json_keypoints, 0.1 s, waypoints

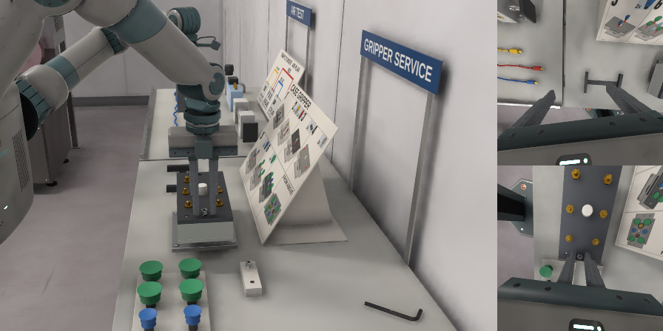R 531 -85 114, 0 0 -100, 100 8 0, 22. L 467 401 162, 0 0 -100, 30 -95 0, 127. Base. Camera 571 -1010 584, 5 92 -38, 100 -5 1
{"right": {"points": [531.2, -85.5, 233.6, 510.5, -87.0, 113.6, 551.9, -83.8, 113.6]}, "left": {"points": [467.7, 400.4, 282.1, 488.9, 330.3, 162.0, 445.3, 470.7, 162.3]}, "base": [0.0, 0.0, 0.000]}

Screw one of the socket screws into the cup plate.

{"right": {"points": [532.2, -86.1, 233.2, 515.1, -98.3, 113.3, 548.8, -74.0, 113.2]}, "left": {"points": [468.2, 399.3, 282.1, 489.4, 329.4, 161.8, 445.7, 469.8, 162.4]}, "base": [0.3, 0.0, 0.000]}
